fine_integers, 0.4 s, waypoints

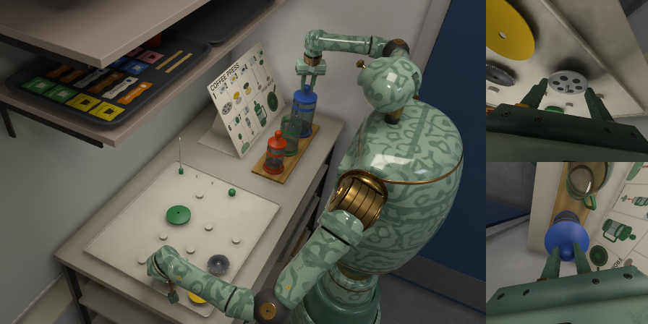R 418 -485 234, 1 -4 -100, 85 53 -1, 25. L 484 395 39, 26 -43 -87, 86 51 1, 72. Base. Camera 5 1010 1165, 30 -68 -66, -89 -46 6
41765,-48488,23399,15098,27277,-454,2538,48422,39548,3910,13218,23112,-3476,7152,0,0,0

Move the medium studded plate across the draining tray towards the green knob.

41690,-48564,22763,15136,27327,-482,4538,47419,35258,6409,13192,23078,-3465,6900,-1,2,0
